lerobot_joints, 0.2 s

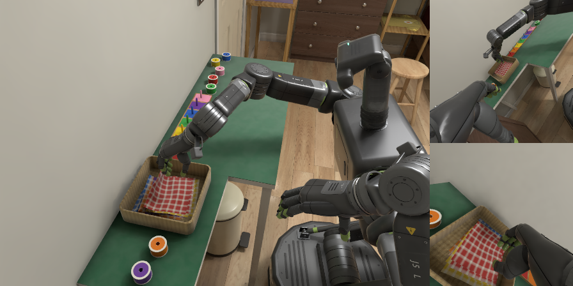R joints 118 0 -87 69 67 -86 71, 625 88 921, 0 0 -100, 100 -3 0, 29, tips 15 25 124, 21 69 125, 4 69 126, -13 70 122, -28 72 110. L joints 127 83 -43 118 123 -110 21, 287 336 1083, 0 0 -100, -86 52 0, 96, tips 15 12 123, 21 -106 124, 4 -106 125, -13 -107 122, -28 -104 102. Torso joints 131. Base. Camera 446 702 1598, 7 -74 -67, -100 -9 -1
{"right_j1.pos": 118.1, "right_j2.pos": -0.3, "right_j3.pos": -86.9, "right_j4.pos": 68.8, "right_j5.pos": 66.5, "right_j6.pos": -85.7, "right_j7.pos": 71.2, "right_grip.pos": 30, "right_thumb_x.pos": 14.6, "right_thumb_y.pos": 25.0, "right_thumb_z.pos": 124.4, "right_index_x.pos": 21.0, "right_index_y.pos": 68.6, "right_index_z.pos": 125.3, "right_middle_x.pos": 3.8, "right_middle_y.pos": 68.9, "right_middle_z.pos": 125.6, "right_ring_x.pos": -12.6, "right_ring_y.pos": 69.7, "right_ring_z.pos": 121.7, "right_little_x.pos": -27.8, "right_little_y.pos": 71.6, "right_little_z.pos": 109.6, "left_j1.pos": 127.0, "left_j2.pos": 83.5, "left_j3.pos": -43.0, "left_j4.pos": 118.4, "left_j5.pos": 123.3, "left_j6.pos": -110.0, "left_j7.pos": 20.9, "left_grip.pos": 100, "left_thumb_x.pos": 15.1, "left_thumb_y.pos": 12.0, "left_thumb_z.pos": 123.1, "left_index_x.pos": 21.1, "left_index_y.pos": -105.7, "left_index_z.pos": 124.2, "left_middle_x.pos": 4.0, "left_middle_y.pos": -106.2, "left_middle_z.pos": 125.3, "left_ring_x.pos": -12.5, "left_ring_y.pos": -106.9, "left_ring_z.pos": 121.5, "left_little_x.pos": -28.1, "left_little_y.pos": -104.4, "left_little_z.pos": 102.2, "t1.pos": 131.1, "forward.pos": 0.0, "left.pos": 0.0, "turn_left.pos": 0.0}

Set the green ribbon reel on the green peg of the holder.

{"right_j1.pos": 119.7, "right_j2.pos": 5.8, "right_j3.pos": -87.1, "right_j4.pos": 76.8, "right_j5.pos": 68.4, "right_j6.pos": -87.3, "right_j7.pos": 73.2, "right_grip.pos": 62, "right_thumb_x.pos": 14.6, "right_thumb_y.pos": 8.0, "right_thumb_z.pos": 124.4, "right_index_x.pos": 21.0, "right_index_y.pos": 85.6, "right_index_z.pos": 125.3, "right_middle_x.pos": 3.8, "right_middle_y.pos": 85.9, "right_middle_z.pos": 125.6, "right_ring_x.pos": -12.6, "right_ring_y.pos": 85.7, "right_ring_z.pos": 121.7, "right_little_x.pos": -27.8, "right_little_y.pos": 88.6, "right_little_z.pos": 109.6, "left_j1.pos": 126.8, "left_j2.pos": 83.6, "left_j3.pos": -43.1, "left_j4.pos": 118.6, "left_j5.pos": 123.3, "left_j6.pos": -109.8, "left_j7.pos": 20.8, "left_grip.pos": 100, "left_thumb_x.pos": 15.1, "left_thumb_y.pos": 12.0, "left_thumb_z.pos": 123.1, "left_index_x.pos": 21.1, "left_index_y.pos": -105.7, "left_index_z.pos": 124.2, "left_middle_x.pos": 4.0, "left_middle_y.pos": -106.2, "left_middle_z.pos": 125.3, "left_ring_x.pos": -12.5, "left_ring_y.pos": -106.9, "left_ring_z.pos": 121.5, "left_little_x.pos": -28.1, "left_little_y.pos": -104.4, "left_little_z.pos": 102.2, "t1.pos": 132.0, "forward.pos": 0.0, "left.pos": 0.0, "turn_left.pos": 0.0}
